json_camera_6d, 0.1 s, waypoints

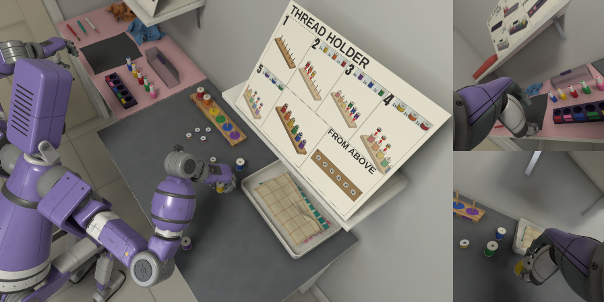R -20 108 1102, 4 55 83, 96 -24 12, 22, tips 15 27 125, 21 65 125, 4 63 126, -13 58 122. L -598 -351 1301, 16 28 95, -44 88 -18, 40, tips 15 -19 124, 21 -74 126, 4 -74 125, -13 -74 122. Base. Camera 1081, 0 -56 -83
{"right": {"position": [-0.020, 0.108, 1.102], "rotation": [-0.263, -0.798, 0.542, 0.964, -0.238, 0.118], "gripper": 0.022, "thumb": [0.015, 0.027, 0.125], "index": [0.021, 0.065, 0.125], "middle": [0.004, 0.063, 0.126], "ring": [-0.013, 0.058, 0.122]}, "left": {"position": [-0.598, -0.351, 1.301], "rotation": [0.883, 0.388, -0.263, -0.441, 0.879, -0.182], "gripper": 0.040, "thumb": [0.015, -0.019, 0.124], "index": [0.021, -0.074, 0.126], "middle": [0.004, -0.074, 0.125], "ring": [-0.013, -0.074, 0.122]}, "base": [0.000, 0.000, 0.000]}

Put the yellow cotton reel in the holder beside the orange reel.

{"right": {"position": [-0.030, 0.053, 1.131], "rotation": [-0.355, -0.772, 0.526, 0.934, -0.314, 0.170], "gripper": 0.007, "thumb": [0.016, 0.036, 0.122], "index": [0.021, 0.059, 0.124], "middle": [0.004, 0.060, 0.125], "ring": [-0.013, 0.059, 0.122]}, "left": {"position": [-0.598, -0.351, 1.302], "rotation": [0.883, 0.388, -0.263, -0.441, 0.879, -0.183], "gripper": 0.040, "thumb": [0.015, -0.020, 0.124], "index": [0.021, -0.073, 0.125], "middle": [0.004, -0.074, 0.125], "ring": [-0.013, -0.074, 0.122]}, "base": [0.000, 0.000, 0.000]}
